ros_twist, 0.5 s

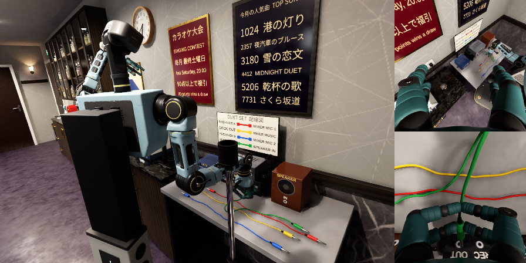R 333 -396 35, 1 -1 -100, 33 95 -1, 0, tips 19 -5 108, 19 7 108, -19 11 107, -19 -11 108. L 467 267 697, 33 -68 -66, -90 -43 0, 112, tips 19 66 131, 19 -66 131, -19 -66 131, -19 66 131. Base. Camera -527 -589 651, 86 43 -28, 42 -90 -8

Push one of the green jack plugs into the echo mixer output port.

right_twist: {linear: {x: 0.007, y: -0.002, z: -0.007}, angular: {x: 0.01, y: -0.01, z: -0.01}}
right_gripper: {position: 0.000}
right_thumb: {thumb_x: 0.000, thumb_y: 0.000, thumb_z: 0.000}
right_index: {index_x: 0.000, index_y: 0.000, index_z: 0.000}
right_middle: {middle_x: 0.000, middle_y: 0.000, middle_z: 0.000}
right_ring: {ring_x: 0.000, ring_y: 0.000, ring_z: 0.000}
left_twist: {linear: {x: -0.001, y: 0.000, z: 0.000}, angular: {x: 0.00, y: 0.00, z: 0.00}}
left_gripper: {position: 0.112}
left_thumb: {thumb_x: 0.000, thumb_y: 0.000, thumb_z: 0.000}
left_index: {index_x: 0.000, index_y: 0.000, index_z: 0.000}
left_middle: {middle_x: 0.000, middle_y: 0.000, middle_z: 0.000}
left_ring: {ring_x: 0.000, ring_y: 0.000, ring_z: 0.000}
cmd_vel: {linear: {x: 0.000, y: 0.000}, angular: {z: 0.000}}
